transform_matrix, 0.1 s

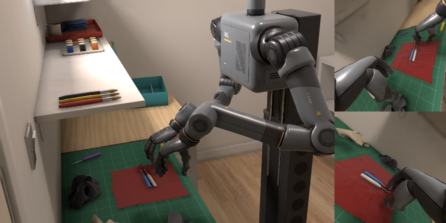R 423 -79 840, 22 0 -98, 98 0 22, 29, tips 17 24 124, 26 70 125, 6 70 125, -15 70 121. L 438 193 944, 0 0 -100, -80 60 0, 50, tips 17 -13 124, 27 -80 125, 6 -80 125, -16 -80 121. Base. Camera 732 1206 1581, -25 -89 -38, -95 29 -6
right matrix: -0.002 0.975 0.220 0.423 1.000 0.002 0.000 -0.079 -0.001 0.220 -0.975 0.840; gripper: 0.029; thumb: 0.017 0.024 0.124; index: 0.026 0.070 0.125; middle: 0.006 0.070 0.125; ring: -0.015 0.070 0.121
left matrix: -0.603 -0.798 0.000 0.438 -0.798 0.603 -0.005 0.193 0.004 -0.003 -1.000 0.944; gripper: 0.050; thumb: 0.017 -0.013 0.124; index: 0.027 -0.080 0.125; middle: 0.006 -0.080 0.125; ring: -0.016 -0.080 0.121
base: 0.000 0.000 0.000

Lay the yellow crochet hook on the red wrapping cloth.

right matrix: 0.016 0.986 0.166 0.407 1.000 -0.016 -0.002 -0.113 0.001 0.166 -0.986 0.839; gripper: 0.030; index: 0.025 0.069 0.125; middle: 0.006 0.069 0.125; ring: -0.014 0.070 0.121
left matrix: -0.603 -0.798 0.000 0.438 -0.798 0.603 -0.004 0.192 0.003 -0.003 -1.000 0.944; thumb: 0.017 -0.014 0.124; index: 0.027 -0.081 0.125
